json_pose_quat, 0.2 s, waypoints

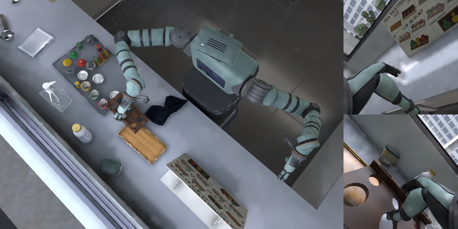R 576 -194 82, 16 0 -99, 99 0 16, 51, tips 13 7 105, 18 70 105, 3 70 105. L 253 563 145, 0 0 -100, -94 -34 0, 81, tips 13 10 103, 18 -89 104, 3 -89 105. Base. Camera 781 306 1479, -26 -22 -94, -68 73 2
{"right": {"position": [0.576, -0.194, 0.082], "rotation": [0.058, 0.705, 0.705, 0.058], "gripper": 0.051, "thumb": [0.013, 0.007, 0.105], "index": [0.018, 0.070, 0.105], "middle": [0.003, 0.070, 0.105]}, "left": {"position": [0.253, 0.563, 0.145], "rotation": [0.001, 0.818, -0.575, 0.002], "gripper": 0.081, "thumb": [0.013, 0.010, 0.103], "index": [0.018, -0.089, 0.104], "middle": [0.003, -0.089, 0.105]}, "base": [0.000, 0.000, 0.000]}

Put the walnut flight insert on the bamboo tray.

{"right": {"position": [0.594, -0.145, 0.081], "rotation": [0.060, 0.698, 0.711, 0.062], "gripper": 0.036, "thumb": [0.015, 0.035, 0.100], "index": [0.017, 0.052, 0.103], "middle": [0.003, 0.061, 0.104]}, "left": {"rotation": [0.001, 0.818, -0.575, 0.003]}}
